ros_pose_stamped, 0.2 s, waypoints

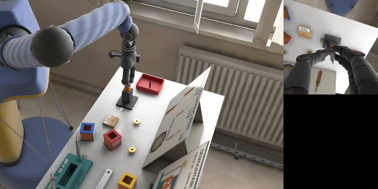R 556 -309 138, -1 0 -100, 29 96 0, 7, tips 0 -15 176, 15 14 177, -15 16 177. Camera 409 -1487 1182, 13 71 -69, 99 -13 5
pose: {position: {x: 0.5558, y: -0.3093, z: 0.1375}, orientation: {x: -0.145, y: -0.989, z: 0.001, w: 0.003}}
gripper: {position: 0.0069}
thumb: {thumb_x: 0.0000, thumb_y: -0.0145, thumb_z: 0.1758}
index: {index_x: 0.0152, index_y: 0.0135, index_z: 0.1769}
middle: {middle_x: -0.0152, middle_y: 0.0162, middle_z: 0.1774}

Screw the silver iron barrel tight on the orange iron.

pose: {position: {x: 0.5565, y: -0.3099, z: 0.1382}, orientation: {x: -0.147, y: -0.989, z: 0.002, w: 0.004}}
gripper: {position: 0.0098}
thumb: {thumb_x: 0.0000, thumb_y: -0.0165, thumb_z: 0.1758}
index: {index_x: 0.0152, index_y: 0.0155, index_z: 0.1769}
middle: {middle_x: -0.0152, middle_y: 0.0182, middle_z: 0.1774}
